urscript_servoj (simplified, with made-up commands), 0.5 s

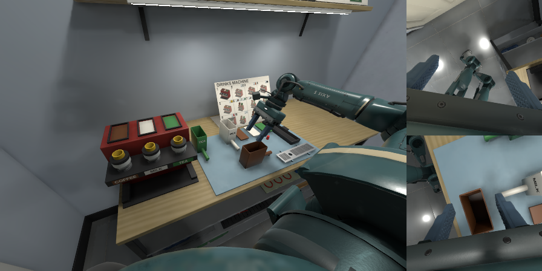R joints 93 96 -91 95 -66 86 -73, 362 -478 186, 12 40 -91, 95 -30 -1, 67. L joints 147 78 -116 108 -69 114 -108, 340 400 350, 0 -1 -100, 64 -76 1, 110. Torso joints 388. Base. Head -34 38. Camera 101 -48 529, 65 -44 -62, -56 -83 0
right: servoj([1.6251, 1.6714, -1.5846, 1.6652, -1.1575, 1.4950, -1.2753])
right: rq_move(100)
left: servoj([2.5661, 1.3681, -2.0268, 1.8931, -1.2057, 1.9968, -1.8784])
left: rq_move(0)
set_torso([0.388])
set_base([0.000, 0.000, 0.0000])
set_head([-0.5928, 0.6627])

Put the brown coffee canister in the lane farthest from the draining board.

right: servoj([1.5784, 1.6601, -1.6239, 1.5754, -1.1417, 1.4880, -1.4807])
set_base([0.000, 0.000, -0.0001])
set_head([-0.5908, 0.6622])
